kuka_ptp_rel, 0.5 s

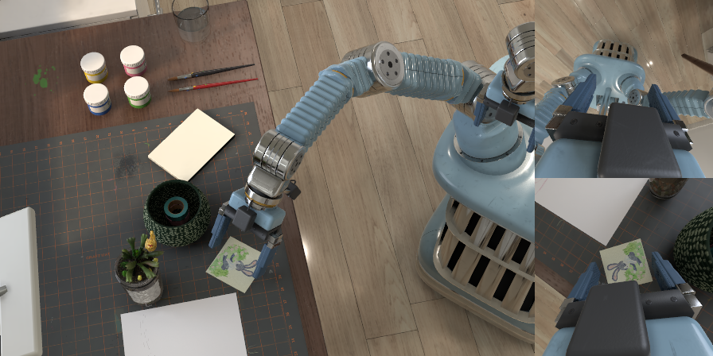R joints 23 37 39 49 -47 63 7, 726 -372 33, 61 -3 -79, -6 -100 0, 94. L joints -73 25 -23 59 -3 113 50, 307 -63 175, 0 0 -100, 0 -100 0, 94. Torso joints 215. Camera 1251 147 1526, -40 -33 -86, -57 82 -5

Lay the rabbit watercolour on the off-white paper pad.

R: PTP_REL {A1 -0.45, A2 1.68, A3 0.56, A4 -3.43, A5 0.78, A6 2.14, A7 -3.83}
